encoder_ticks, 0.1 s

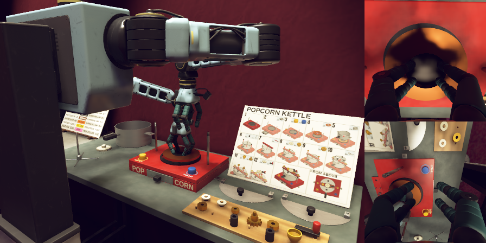R joints 89 41 -98 116 85 -83 -104, 402 -110 1052, -1 0 -100, -100 1 1, 41, tips 18 -28 131, 19 29 131, -19 27 131, -19 -28 131. L joints 68 3 -97 58 -105 72 -32, 502 -4 897, 0 0 -100, 0 -100 0, 38, tips 18 29 131, 19 -25 129, -19 -25 130, -19 29 130. Torso joints 839. Base. Camera -364 -626 1301, 79 56 -25, 57 -82 -1
3055,2509,931,3364,3015,1109,865,41,18,-28,131,19,29,131,-19,27,131,-19,-28,131,2820,2088,949,2704,852,2866,1681,38,18,29,131,19,-25,129,-19,-25,130,-19,29,130,839,0,0,2048

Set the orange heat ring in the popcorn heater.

3055,2510,931,3365,3015,1109,865,40,18,-28,131,19,29,131,-19,27,131,-19,-28,131,2820,2091,948,2709,849,2864,1684,112,23,69,126,19,-79,120,-19,-79,120,-19,80,119,839,0,0,2048
